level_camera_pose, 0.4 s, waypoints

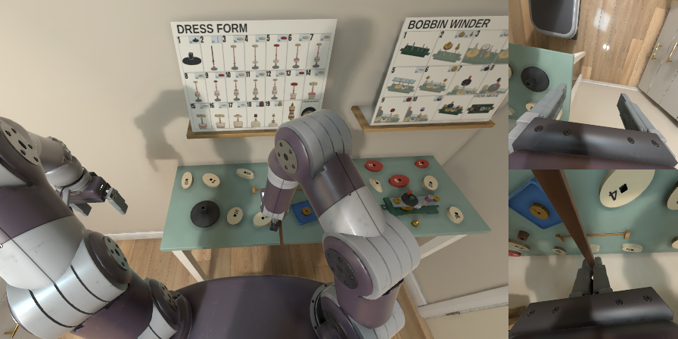R 83 652 435, 13 72 68, -98 18 0, 9. L -426 553 305, 0 100 0, -100 0 -4, 94. Base. Camera 783, 0 77 63, 100 0 0
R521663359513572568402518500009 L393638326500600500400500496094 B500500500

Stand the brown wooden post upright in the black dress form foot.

R517662356494571570410527465000
